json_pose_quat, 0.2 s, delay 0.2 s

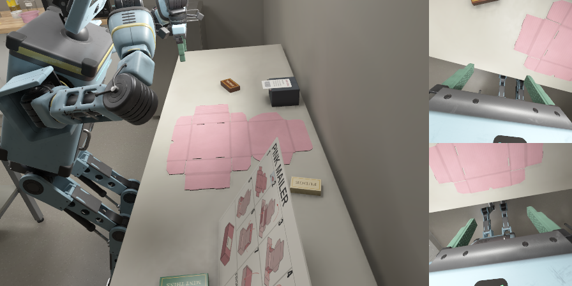R 339 -135 1124, 0 0 -100, 0 -100 0, 110. L 431 224 1059, 0 0 -100, 0 -100 0, 110. Base. Camera 558 -1116 1537, -3 82 -57, 100 -3 -9
{"right": {"position": [0.339, -0.135, 1.124], "rotation": [0.002, -1.000, 0.000, -0.001], "gripper": 0.110}, "left": {"position": [0.431, 0.224, 1.059], "rotation": [0.001, 1.000, 0.000, 0.000], "gripper": 0.110}, "base": [0.000, 0.000, 0.000]}

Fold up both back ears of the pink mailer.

{"right": {"position": [0.363, -0.146, 1.107], "rotation": [0.004, -1.000, 0.003, 0.001], "gripper": 0.080}, "left": {"position": [0.448, 0.206, 1.047], "rotation": [0.004, 1.000, -0.002, 0.000], "gripper": 0.080}}
